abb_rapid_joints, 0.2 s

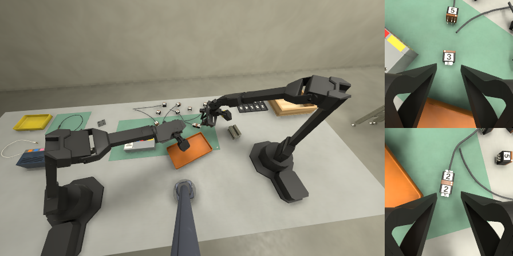R joints 43 6 120 15 32 138, 341 -167 55, 19 36 -91, 96 -28 9, 38. L joints 72 37 73 -30 79 -69, 302 38 48, 42 26 -87, 51 -86 -1, 38. Camera -90 -15 655, 55 -12 -83, -21 -98 0
T_ROB_R: MoveAbsJ [43.5,6.1,120.0,14.6,31.7,137.7], vmax, fine, tool0;
T_ROB_R: g_MoveTo 37.8;
T_ROB_L: MoveAbsJ [72.2,37.3,73.0,-29.6,79.3,-69.3], vmax, fine, tool0;
T_ROB_L: g_MoveTo 37.8;

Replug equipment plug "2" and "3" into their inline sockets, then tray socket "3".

T_ROB_R: MoveAbsJ [42.8,6.1,117.6,10.8,34.4,121.7], vmax, fine, tool0;
